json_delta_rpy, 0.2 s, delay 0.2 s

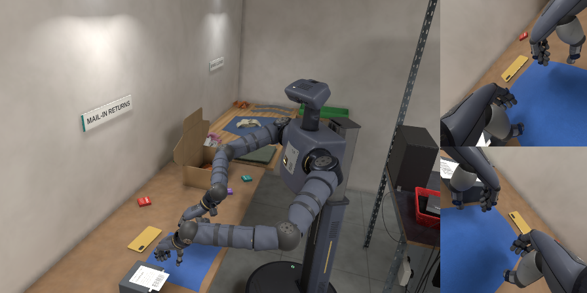R 572 123 862, 2 -1 -100, 99 -17 2, 40, tips 15 19 125, 21 74 125, 4 74 126, -13 75 122, -28 77 109. L 657 264 861, 1 -1 -100, -65 76 -1, 40, tips 15 -19 125, 21 -74 125, 4 -75 125, -12 -75 122, -28 -77 109. Base. Camera 666 1194 1742, -17 -90 -41, -98 17 3

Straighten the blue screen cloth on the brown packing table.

{"right": {"position": {"x": 0.0, "y": -0.7, "z": -14.6}}, "left": {"position": {"x": -0.4, "y": 0.3, "z": -14.2}}}
